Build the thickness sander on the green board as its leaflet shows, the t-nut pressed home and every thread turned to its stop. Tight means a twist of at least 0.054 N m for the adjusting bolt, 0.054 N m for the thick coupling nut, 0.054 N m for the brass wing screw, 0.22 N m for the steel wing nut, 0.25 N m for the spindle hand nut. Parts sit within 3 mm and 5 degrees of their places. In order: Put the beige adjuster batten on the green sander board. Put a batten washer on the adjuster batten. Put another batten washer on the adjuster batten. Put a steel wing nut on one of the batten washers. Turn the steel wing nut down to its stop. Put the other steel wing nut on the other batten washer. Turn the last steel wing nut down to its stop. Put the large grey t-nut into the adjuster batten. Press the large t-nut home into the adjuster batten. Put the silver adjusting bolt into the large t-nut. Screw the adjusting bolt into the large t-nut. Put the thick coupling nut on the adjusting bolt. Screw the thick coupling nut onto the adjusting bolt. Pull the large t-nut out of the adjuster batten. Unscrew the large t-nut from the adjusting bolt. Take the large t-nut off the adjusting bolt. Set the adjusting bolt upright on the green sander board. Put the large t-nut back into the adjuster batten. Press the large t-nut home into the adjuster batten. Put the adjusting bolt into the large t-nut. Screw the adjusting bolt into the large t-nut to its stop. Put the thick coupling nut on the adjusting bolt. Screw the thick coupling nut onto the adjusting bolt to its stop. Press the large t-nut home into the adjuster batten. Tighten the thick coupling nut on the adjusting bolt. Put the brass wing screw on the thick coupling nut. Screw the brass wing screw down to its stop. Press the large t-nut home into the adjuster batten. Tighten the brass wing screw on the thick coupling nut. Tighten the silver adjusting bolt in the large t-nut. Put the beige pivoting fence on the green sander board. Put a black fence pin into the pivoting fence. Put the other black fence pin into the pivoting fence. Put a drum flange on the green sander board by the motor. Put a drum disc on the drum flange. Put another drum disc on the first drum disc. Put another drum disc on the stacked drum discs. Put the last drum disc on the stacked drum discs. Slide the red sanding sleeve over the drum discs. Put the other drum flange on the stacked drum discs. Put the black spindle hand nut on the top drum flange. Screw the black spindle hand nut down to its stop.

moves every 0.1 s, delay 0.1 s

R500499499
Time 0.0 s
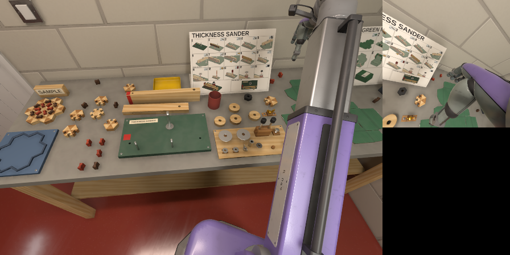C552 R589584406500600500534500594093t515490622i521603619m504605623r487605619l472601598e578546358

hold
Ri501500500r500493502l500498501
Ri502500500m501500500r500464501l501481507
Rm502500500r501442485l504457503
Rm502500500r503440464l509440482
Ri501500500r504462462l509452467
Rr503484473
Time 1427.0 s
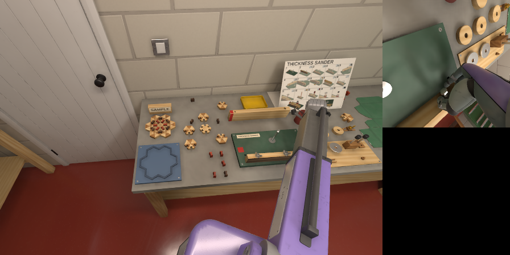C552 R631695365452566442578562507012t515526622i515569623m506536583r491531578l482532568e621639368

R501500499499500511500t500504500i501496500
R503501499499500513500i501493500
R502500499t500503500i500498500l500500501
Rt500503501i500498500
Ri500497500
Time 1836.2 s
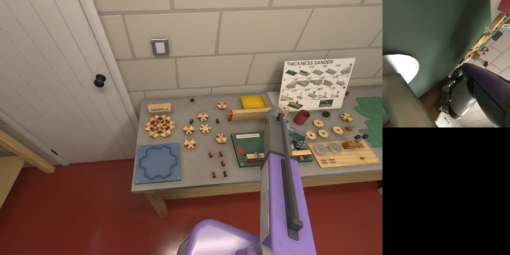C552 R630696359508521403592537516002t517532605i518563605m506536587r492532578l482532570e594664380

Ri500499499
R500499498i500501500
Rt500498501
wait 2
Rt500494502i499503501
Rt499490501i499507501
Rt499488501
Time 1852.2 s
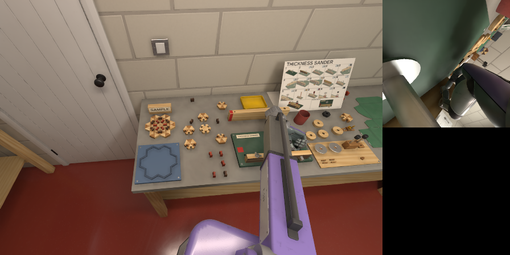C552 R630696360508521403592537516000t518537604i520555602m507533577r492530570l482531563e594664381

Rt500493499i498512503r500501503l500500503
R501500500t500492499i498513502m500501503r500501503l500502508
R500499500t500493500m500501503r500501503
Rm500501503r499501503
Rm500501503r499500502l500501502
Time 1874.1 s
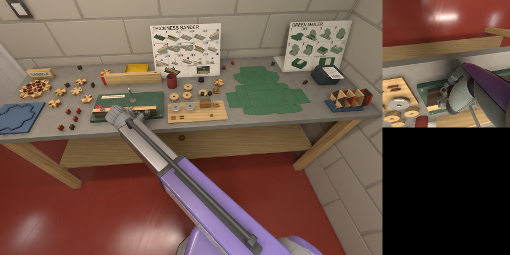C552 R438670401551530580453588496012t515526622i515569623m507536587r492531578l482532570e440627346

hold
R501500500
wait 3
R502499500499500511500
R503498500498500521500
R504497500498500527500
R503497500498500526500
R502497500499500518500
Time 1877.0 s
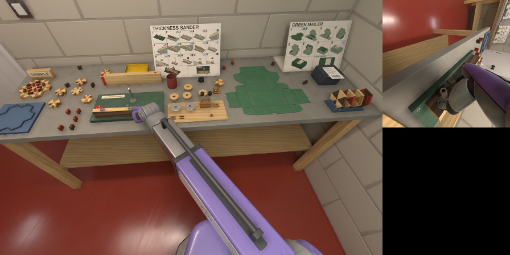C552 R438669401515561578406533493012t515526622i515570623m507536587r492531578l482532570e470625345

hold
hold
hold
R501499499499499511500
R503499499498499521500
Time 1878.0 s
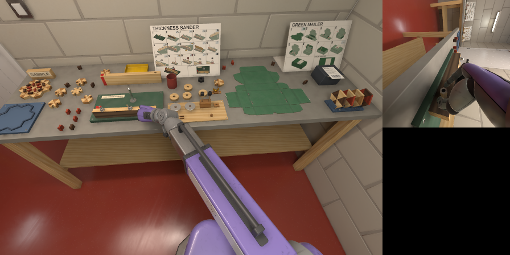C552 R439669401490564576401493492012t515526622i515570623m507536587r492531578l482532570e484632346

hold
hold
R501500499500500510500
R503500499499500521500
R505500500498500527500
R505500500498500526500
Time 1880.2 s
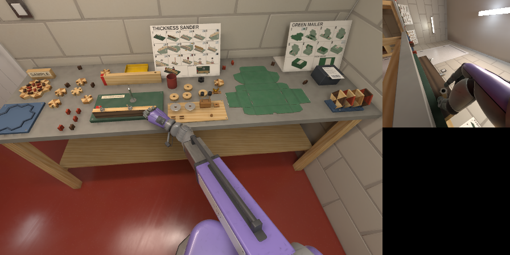C552 R439670401446542573433426494012t515526622i515570623m507536587r492531578l482532570e496659347

R498496500503500459500t501488500
R499496501503500462500
R498497500503500464500t500497500
R497497499503501464500t500502500
R497498499503501463500
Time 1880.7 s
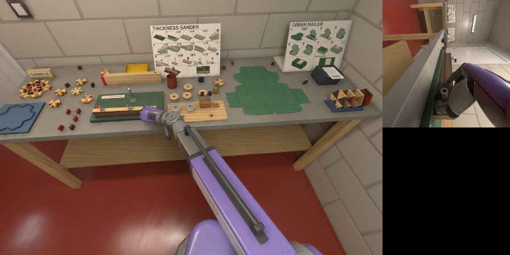C552 R438670401479563575403478491025t515516622i515576623m507536587r492531578l482532570e488638347

R498499499503501461500
R497500499503501456500
R497500499503501454500
R497500500504501456500
R499500499503501467500
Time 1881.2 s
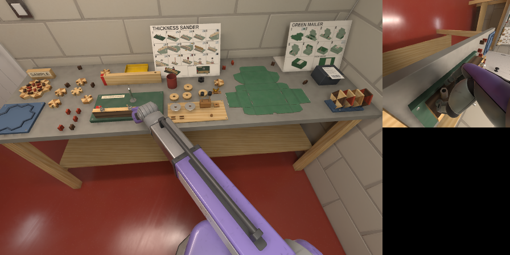C552 R438670401523557579412546492022t515519622i515576623m507536587r492531578l482532570e465624346

R500500499501501485500
R502500499499501500500
R502500499499500505500i501502500
Ri501503500
hold
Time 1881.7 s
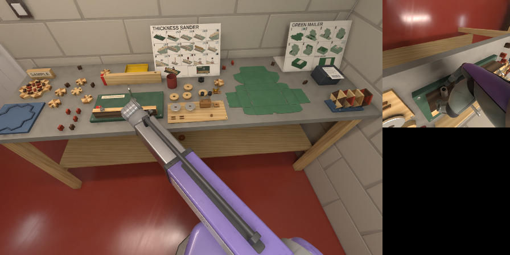C552 R438669401537548579425566495021t515519622i515575623m507536587r492531578l482532570e455623346

hold
Ri500504500
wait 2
Rt500502500i500502500
Rt500506500i500497500
Rt500509500i500493500
Rt500511500i500491500
Rt500510500i500492500
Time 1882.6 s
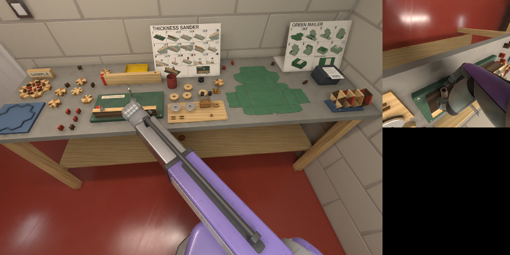C552 R438670401536549579425566494012t515526622i515570623m507536587r492531578l482532570e455623346

Rt500503500i501493499
Rt499503500i500498500
Rt500502500i500502500
Rt500503499i500501500m500499498r500500498l501500499
Ri500499500m500499496r500499496l501500497
Rt500502499i500498500m500498496l501499497
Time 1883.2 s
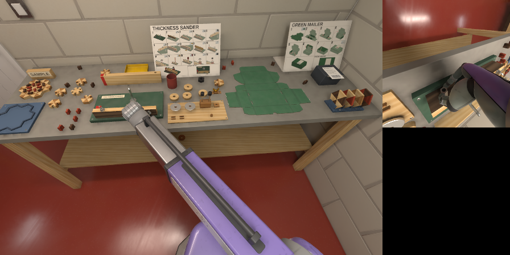C552 R438670401536549579425566494001t515534622i516565622m507536586r492531577l482532570e455623346

Rm500499496r500499496l501499497
Rt500502500i500498500m500499497r500499496
Rt500503500i500497500m500500497
Rt500504499l501500499
R502499500500500504500i500497499
R502499500499500511500t500504499
R503498500498500517500
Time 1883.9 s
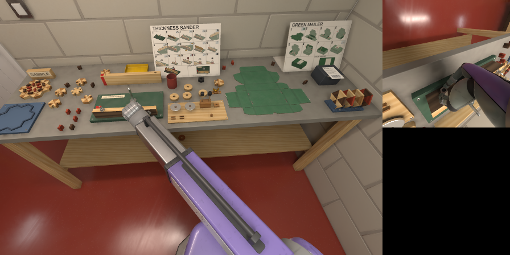C552 R438670401536549579424565494000t515534622i516563622m507535580r492530572l483531565e456623346

R503498500498500519500t501504499
R503498500499500519500
R503499500499500519500
R503499499499499520500
R503499500499499520500
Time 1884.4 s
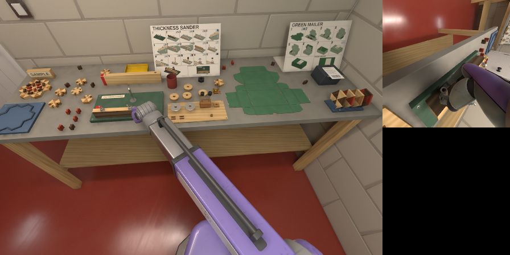C552 R438669401519560578408538493000t514535622i516564622m507535580r492530572l483531565e468625346

R503499500499500518500
R503499500499500516500
R502500500499500512500
R502500500
Rt504504499m500499500
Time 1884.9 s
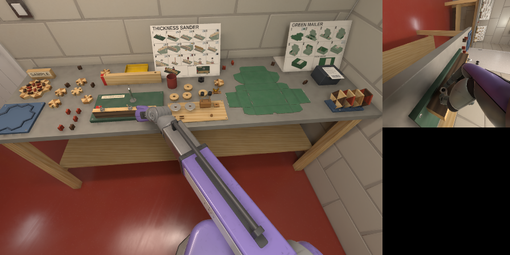C552 R439669401501564577401510493000t513534622i515564622m507535580r492530572l483531565e478629346

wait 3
Rt501502500i500498500
Rt499500500i500499500r500499500l501500500
Rt500499500i500501500r500499500l501500500
Rr500501500l500500501
Rt501499500i500501500r500501500l500500501
R500500499500500497500t501499500i500501500l500501500
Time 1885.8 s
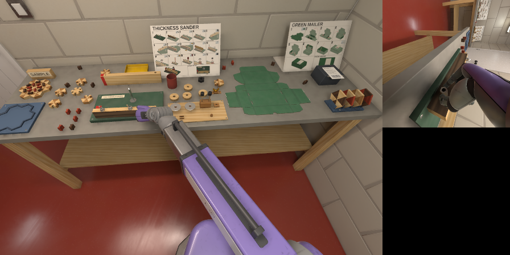C552 R439669401500564577401509492002t513533622i515566622m507534580r492529573l483531565e479629346

R498500499501499482500t501495500i500505500l500501500
R496500499503500465500t501491500i500507500m500501503r500500502l500501502
R496499500504501459500i500507500r499501503
R497498500503501464500m500501503l500501502
R500498499501501482500i499501500m499501503r500501503l500501502
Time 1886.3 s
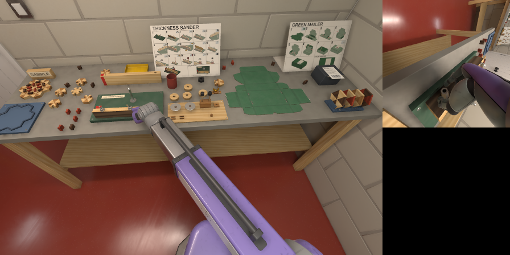C552 R438670401522558579411545492013t515525622i515572622m507534582r492530575l482532566e465624346

R501497499500501499500t500499500m499501503l500501502
R502498499500501505500m500501503l500500504
R501498500500500503500i500498500m500501502l500500503
Rl500500501
R501499500l500500501
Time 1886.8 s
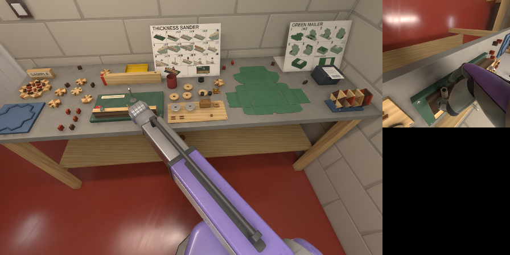C552 R438670401530554579417555494016t515523622i515573623m506536586r492531578l482532570e461623346

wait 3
Rt500503500
R501499499500500501500t500507500i500496500
Rt500510500i500493500
Rt500504500i500492500
Rt501504500i501493499
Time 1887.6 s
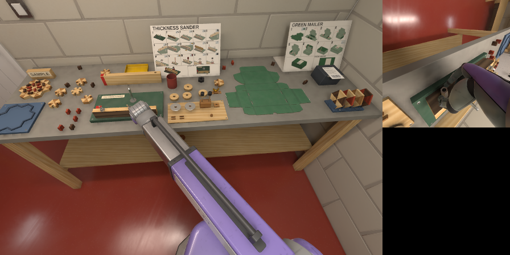C552 R438670401529554579416554493006t515531622i515567623m506536587r492531578l482532571e461623346

Rt500502500i500498500
Rt501500500i500502500
Rt500503499i500497500m500499498r500499497l501500498
Rt501504498i501495499m500498496r500499496l501499496
R500499500500500499500m500498496r500499496
Rt500503499m500498496r500499496l501499496
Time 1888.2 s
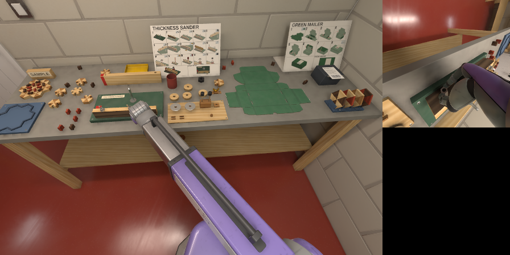C552 R438670401529554579416554493000t515534621i516563622m506535584r492530575l482532568e461623346

Rm500498496r500499496l501499496
Rm500499496r500499496
Rm500499496r500499496l501500497
hold
R502499499500500503500t500505498i500495499m500500497r500500497l501501498
R502498499500500509500m501500497r500500497l501500498
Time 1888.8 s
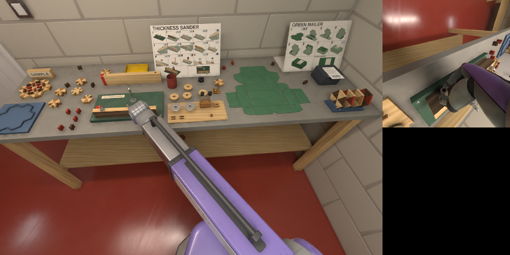C552 R438670401529554579417555493000t516534621i516563622m506533578r492529570l483531562e461623346

R503498499499500513500m501500496r500500496l501500498
R503498500499500515500t501505499m500500496
R502498500499500514500i501494499r499500497l500500499
R502498499499500513500t501504499m500500498r499500497
R502499500499500509500
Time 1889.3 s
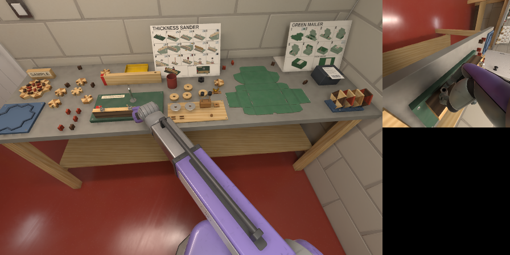C552 R438669401517560578407536493000t515535621i516563622m507533573r492529566l483531559e468625346

R502499500500500505500l501500500
Rt502504499
hold
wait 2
R501499499500499503500t503505499i501492499m500500499r500501498l501500500
R501499499500499506500
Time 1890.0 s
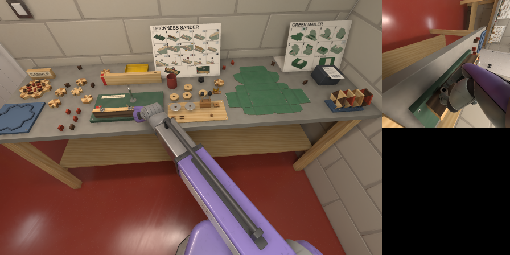C552 R439669401513562578405529493000t514535621i516563622m507533572r492529565l483531558e472626346

R502499500499500509500t503506498m500500499
R502499500499500509500m500500499l501500500
R502499500499500508500
R502499500500500506500
R502499500500500504500
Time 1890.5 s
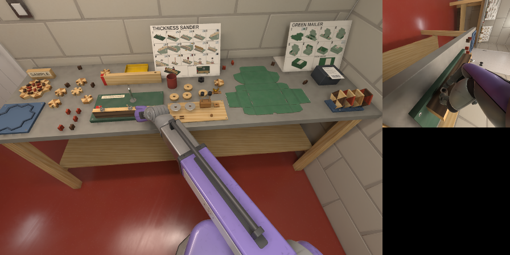C552 R439669401505564577402517492000t515535621i516563622m507533570r492529564l483531557e476628346

hold
hold
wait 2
R501499499500500503500
R501499499499500506500
R502500500499500508500
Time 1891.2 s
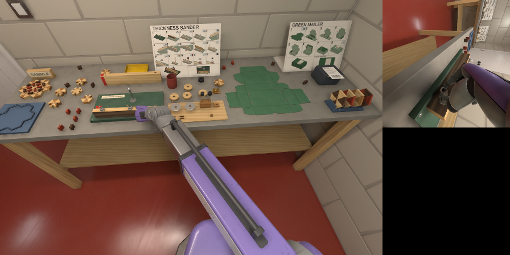C552 R439669401503564577401513492000t515535621i516563622m507533570r492529564l483531557e478628346

R502499500500500507500t504507498i500493498
R502499499500500507500
R502499500500500506500
hold
hold
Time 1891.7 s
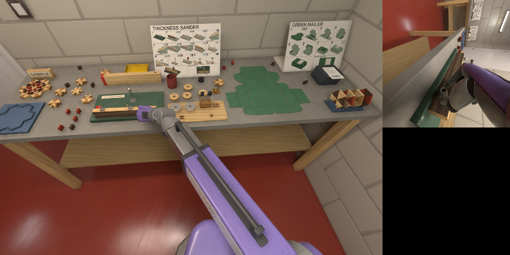C552 R439669401495564577400502492000t514535621i516563622m507533570r492529564l483531557e482631346

hold
hold
hold
R500500499500499493500t502503499i500496499r500500499
R499500499501500486500t499500500i500499500r500500501l500500501
R499499499501500488500t500499500i500501500r499500500l499500500
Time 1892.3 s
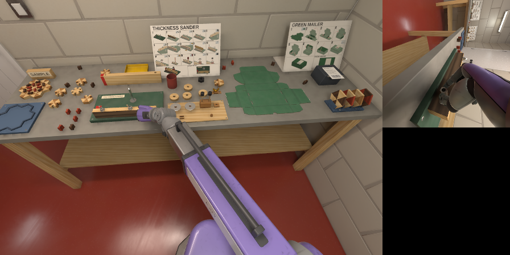C552 R439670401496564577400504492000t515535621i515564622m507533570r492529564l483531557e481630346

Rt500499500r500500499l501500500
Rt501499500i500501500r500500499l501500500
R501499500t500498500i500501500l501500500
Rt500495500i499504500m500500501r500500501l500500501
Rt500495500m500502505r500500505l500500502
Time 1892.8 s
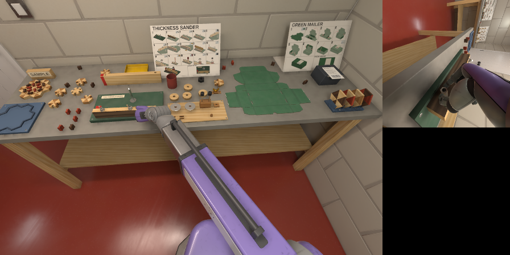C552 R439669401503564577401514492001t515533621i515565623m507533570r493529564l483531557e477628346

Rt500495501m499501510r499501510l500501508
Ri500501500m499500509l500500506
Rm499502509r499502507l500501509
Rm500502507r500501504l500501507
Rm500501503r500501503
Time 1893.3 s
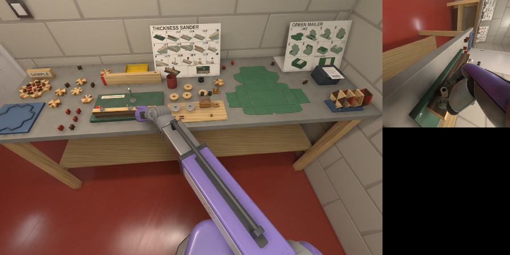C552 R439670401503564577401514492010t515526622i515569623m506534581r492530575l482531565e478628346

Rm500501503
Rl500501502
R501497498
R501494495
R501489492
R501482490
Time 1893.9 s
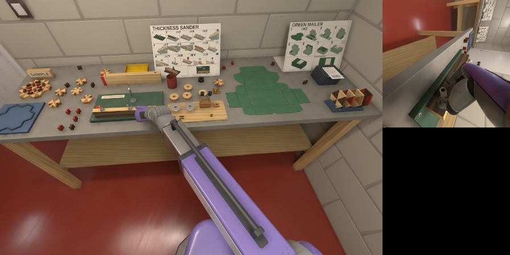C552 R439668400503564577401514492011t515526622i515569623m506536586r492531578l482532570e478628345

R499479490497502503500
R496481491492506507500
R493489492484512513500
R492497493476518518500
R492503492470522521500
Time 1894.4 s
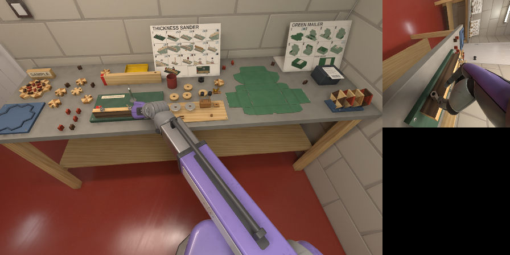C552 R437661395502575566400501502011t515526622i515569623m506536587r492531578l482532570e477620343

R491504492468523521500
R490502491467524520500
R490500492467525519500
R490499493467526519500
R489498494467525518500
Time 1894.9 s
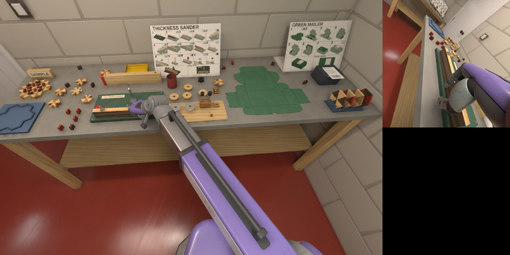C552 R431664390489598517415482549011t515526622i515569623m506536587r492531578l482532570e476619349

R488496494467525516500
R488494495466526515500
R488493496465526515500
R489493498465526514500
R489493500465526512500
